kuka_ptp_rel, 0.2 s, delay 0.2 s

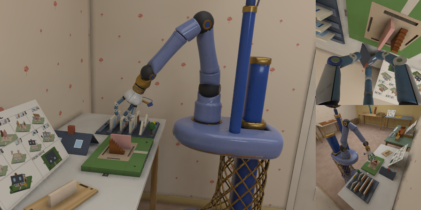R joints 107 -19 132 130 -20 14 -30, 474 139 167, 49 -10 -87, 21 98 1, 42, tips 0 -29 147, 25 14 147, -25 15 147. Torso joints 562. Base. Camera 157 1310 522, 12 -96 -24, -99 -14 5

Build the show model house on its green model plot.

PTP_REL {A1 -0.48, A2 -2.12, A3 -3.40, A4 0.11, A5 1.94, A6 1.00, A7 3.97}
GRIP(41.4)
